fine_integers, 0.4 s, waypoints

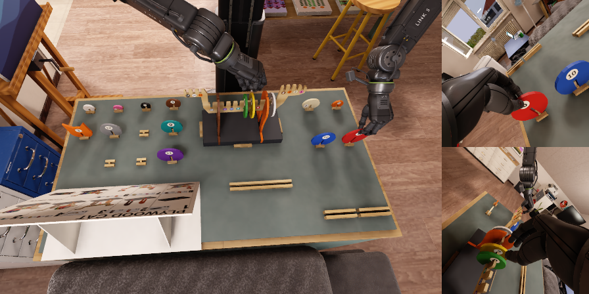R 490 7 218, 1 10 -100, 3 99 10, 14, tips 13 26 105, 20 53 105, 5 53 105, -8 34 52, -18 34 48. L 540 361 101, 13 1 -99, -99 -9 -13, 1, tips 13 -33 104, 20 -47 105, 5 -47 106, -8 -34 52, -18 -33 47. Base. Camera 931 -64 710, -46 0 -89, -3 100 1
48997,672,21816,471,31299,1545,1397,1262,2614,10479,1959,5259,10536,528,5284,10487,-823,3429,5211,-1839,3365,4752,53955,36058,10099,-22503,20542,-1377,131,1276,-3296,10446,1973,-4724,10508,528,-4651,10557,-839,-3361,5231,-1766,-3323,4746,0,0,0

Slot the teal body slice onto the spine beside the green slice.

49697,-6710,25849,5423,30638,1742,1407,1276,2596,10479,1957,5269,10536,525,5216,10484,-821,3452,5523,-1823,3372,4825,53393,32689,16859,-20281,22866,-1525,0,1462,-4677,9908,1875,-4034,10308,464,-3857,10165,-834,-3372,4913,-1771,-3373,4437,-17,11,3
